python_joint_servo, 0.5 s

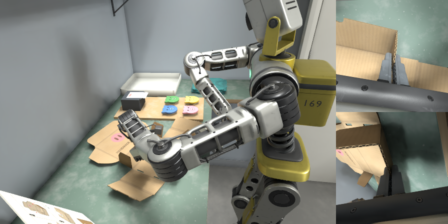R joints 88 -13 -128 121 32 -91 66, 301 63 42, 69 16 -71, -73 17 -67, 3. L joints 69 36 -81 83 92 -111 36, 388 210 66, -53 12 -84, 22 97 0, 5. Torso joints 472. Base. Camera 142 763 643, 29 -82 -50, -95 -30 -6
right.servo_j([1.535, -0.231, -2.238, 2.105, 0.567, -1.582, 1.155])
right.gripper.move(0.003)
left.servo_j([1.201, 0.620, -1.419, 1.442, 1.610, -1.943, 0.634])
left.gripper.move(0.005)
torso.move(0.472)
base.move(0.000, 0.000, 0.000)

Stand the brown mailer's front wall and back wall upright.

right.servo_j([1.538, -0.225, -2.233, 2.107, 0.572, -1.573, 1.152])
right.gripper.move(0.000)
left.servo_j([1.321, 0.900, -1.448, 1.952, 1.521, -1.675, 0.824])
left.gripper.move(0.024)
